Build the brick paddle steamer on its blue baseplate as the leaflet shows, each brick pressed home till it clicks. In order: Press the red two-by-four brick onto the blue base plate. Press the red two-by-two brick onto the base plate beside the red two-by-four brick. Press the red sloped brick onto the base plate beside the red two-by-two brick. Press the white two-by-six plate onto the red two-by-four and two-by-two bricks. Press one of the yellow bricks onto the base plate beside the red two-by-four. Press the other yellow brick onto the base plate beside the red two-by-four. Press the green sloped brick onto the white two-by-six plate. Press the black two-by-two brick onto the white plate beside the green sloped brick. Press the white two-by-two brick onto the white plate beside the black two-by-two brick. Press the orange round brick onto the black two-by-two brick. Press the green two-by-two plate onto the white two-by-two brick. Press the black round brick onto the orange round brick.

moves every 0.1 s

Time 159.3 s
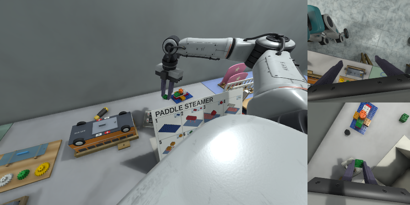C543 R518599368500600499574500432030e584528334 L387560192500600500426500433128e420505126 E458543

R535506541501508500500
R535506541501507499500
R535506540501507499500e500499500
R534507540501508500500
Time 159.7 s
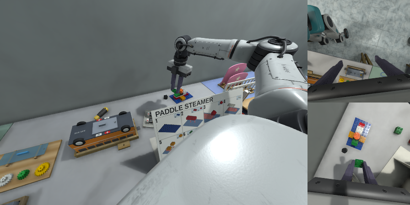C543 R534601386500600499565500424030e587530332 L387560192500600500426500433128e420505126 E458543

R534507541501508500500
R534510541501507499500
R533512540501507499500
R529514536501508500500
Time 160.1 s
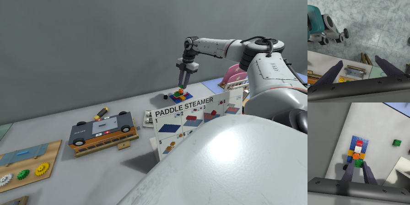C543 R550606404500600499556499417030e581531335 L387560192500600500426500433128e420505126 E458543

R525516530501508500500
R516516520501506499500
R507514511501505499500
R502508505
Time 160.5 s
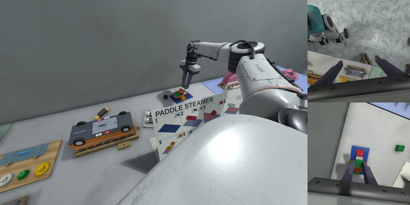C543 R556612411500600500548500412030e574534339 L387560192500600500426500433128e420505126 E458543

hold
hold
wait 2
R500503499500501500500
R500507498
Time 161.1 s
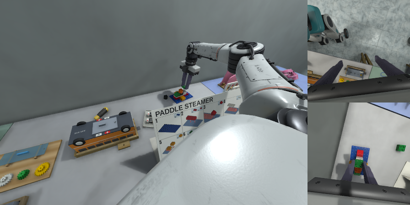C543 R556614411500600500547500412030e574534339 L387560192500600500426500433128e420505126 E458543

R500512498500501501500
R499515499
R499512499500500500500
R498506499
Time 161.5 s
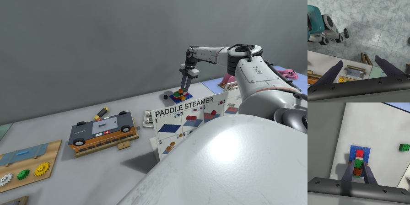C543 R556618410499600500547500412030e574536339 L387560192500600500426500433128e420505126 E458543

R498503499
R500504500
R500503500
R500502500
hold
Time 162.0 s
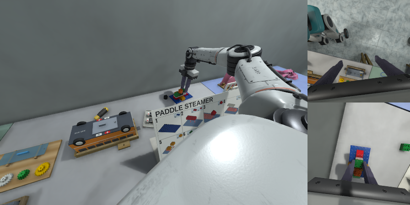C543 R555619410500600500547500412030e574536339 L387560192500600500426500433128e420505126 E458543

hold
R500506500
R500510500
R500513500
R500515500
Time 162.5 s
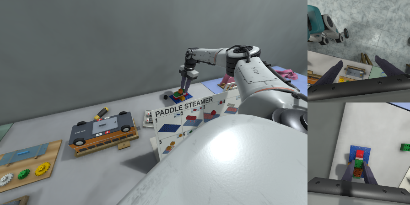C543 R555620411500600501547501412030e573537340 L387560192500600500426500433128e420505126 E458543

hold
R500514500
R500509500
R500504500
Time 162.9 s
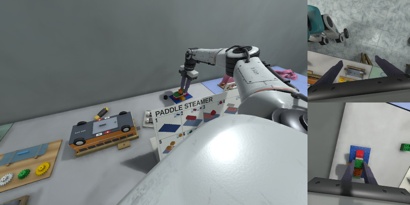C543 R555620411500600501547501412030e573537340 L387560192500600500426500433128e420505126 E458543

R500503500
R500502500
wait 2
R500501500500500500517
hold
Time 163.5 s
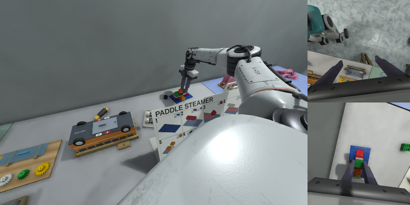C543 R555620410500600500547500412030e574537339 L387560192500600500426500433128e420505126 E458543

hold
hold
hold
R500500500
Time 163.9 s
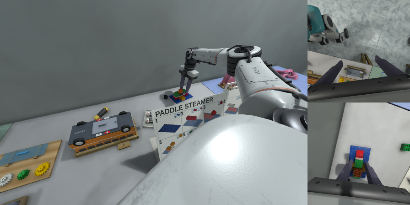C543 R555620410500600500547500412047e574537339 L387560192500600500426500433128e420505126 E458543

hold
hold
hold
R500489500499500500510
R498478500
